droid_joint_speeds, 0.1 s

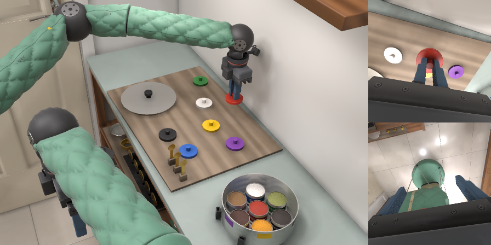R joints 130 45 -87 144 -48 86 -82, 348 -100 261, 0 0 -100, 0 -100 0, 110. L joints 112 31 -118 68 113 -82 31, 979 265 115, 1 0 -100, 1 -100 0, 14. Torso joints 467. Base. Camera 283 -725 975, 35 69 -63, 89 -45 1

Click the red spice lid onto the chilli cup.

[0.01, 0.00, 0.01, -0.02, 0.03, 0.02, -0.01, 0.00, 0.12, -0.11, 0.00, 0.27, 0.07, 0.04, 0.34, 1.00, -0.015, 0.000, 0.000, 0.00]
